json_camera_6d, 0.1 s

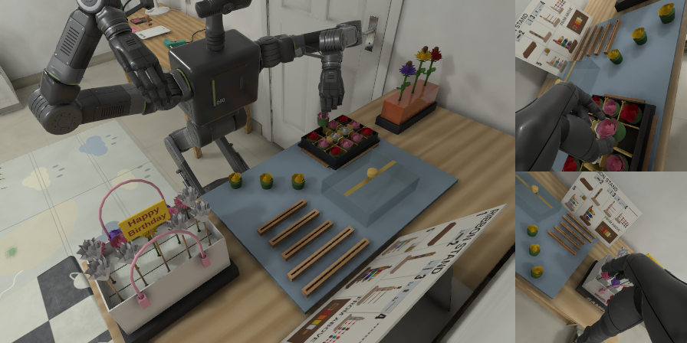R -251 -194 781, 6 74 67, 70 45 -56, 96, tips 15 -12 123, 21 106 124, 4 106 125, -13 107 122, -28 104 102. L 220 -197 1069, 6 74 67, 13 -67 73, 16, tips 15 -24 124, 15 -66 125, 7 -43 69, -10 -41 62, -22 -39 56. Base. Camera 723, -6 -74 -67
{"right": {"position": [-0.251, -0.194, 0.781], "rotation": [0.715, -0.502, 0.487, 0.697, 0.450, -0.558], "gripper": 0.096, "thumb": [0.015, -0.012, 0.123], "index": [0.021, 0.106, 0.124], "middle": [0.004, 0.106, 0.125], "ring": [-0.013, 0.107, 0.122], "little": [-0.028, 0.104, 0.102]}, "left": {"position": [0.220, -0.197, 1.069], "rotation": [-0.990, -0.039, 0.133, 0.125, -0.669, 0.732], "gripper": 0.016, "thumb": [0.015, -0.024, 0.124], "index": [0.015, -0.066, 0.125], "middle": [0.007, -0.043, 0.069], "ring": [-0.010, -0.041, 0.062], "little": [-0.022, -0.039, 0.056]}, "base": [0.000, 0.000, 0.000]}

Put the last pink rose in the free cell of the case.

{"right": {"position": [-0.251, -0.194, 0.781], "rotation": [0.715, -0.502, 0.487, 0.697, 0.451, -0.558], "gripper": 0.096, "thumb": [0.015, -0.012, 0.123], "index": [0.021, 0.106, 0.124], "middle": [0.004, 0.106, 0.125], "ring": [-0.013, 0.107, 0.122], "little": [-0.028, 0.104, 0.102]}, "left": {"position": [0.225, -0.198, 1.076], "rotation": [-0.990, -0.039, 0.134, 0.125, -0.674, 0.728], "gripper": 0.001, "thumb": [0.015, -0.028, 0.124], "index": [0.016, -0.062, 0.125], "middle": [0.007, -0.043, 0.069], "ring": [-0.010, -0.041, 0.061], "little": [-0.021, -0.040, 0.055]}, "base": [0.000, 0.000, 0.000]}
